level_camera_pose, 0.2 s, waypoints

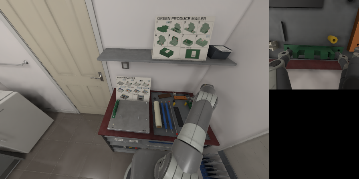R 652 835 586, 0 100 0, 11 0 99, 143, tips 0 -84 175, 30 125 157, 0 82 178, -30 123 159. Base. Camera 891, 0 69 72, 100 0 0
R663709397500600500511500599143t500500500i500500500m500500500r500500500 B500500500

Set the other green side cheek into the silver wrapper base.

R663709397500600500511500599132t500508501i500499500m500493500r500502498
